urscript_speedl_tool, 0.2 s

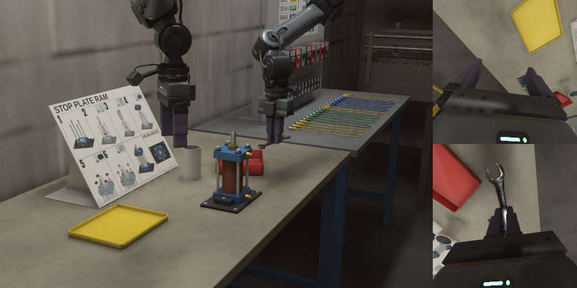R 174 419 1599, 0 100 0, 83 0 -56, 13. L -90 309 1194, 0 100 0, -33 0 94, 94. Base. Camera 564, 0 26 96, 100 -1 0

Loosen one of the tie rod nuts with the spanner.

speedl(in_tool([-0.141, -0.050, -0.222, 0.01, -0.02, 0.49]), a=5) # right
rq_move(235) # right
speedl(in_tool([0.000, 0.000, 0.000, 0.00, 0.00, 0.00]), a=5) # left
rq_move(0) # left
set_base([0.000, 0.000, 0.00])
